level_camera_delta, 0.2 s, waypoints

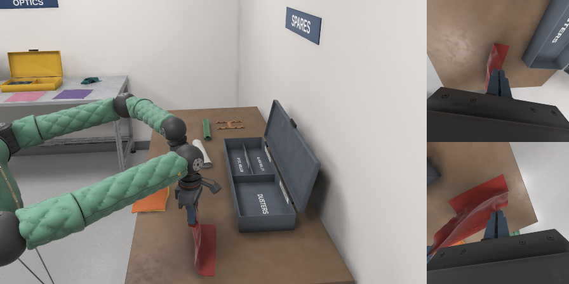R -79 701 952, 0 100 0, -21 0 -98, 3. L -96 702 1168, 25 94 -22, 97 -25 5, 2. Base. Camera 1686, -1 42 91, 100 2 0

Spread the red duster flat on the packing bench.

R476522499500495500502 L476522500501499495498 B500500500
